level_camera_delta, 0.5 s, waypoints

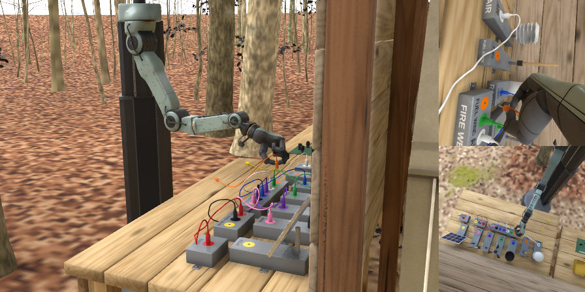R 226 503 1831, 13 63 -77, 99 -1 15, 1, tips 23 41 129, 24 68 131, 8 54 76, -13 52 67. Base. Camera 625, 0 23 97, 100 2 0

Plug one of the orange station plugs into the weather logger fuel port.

R504533501485488501499t500506497i501495497m500500499r500500500 B500500500
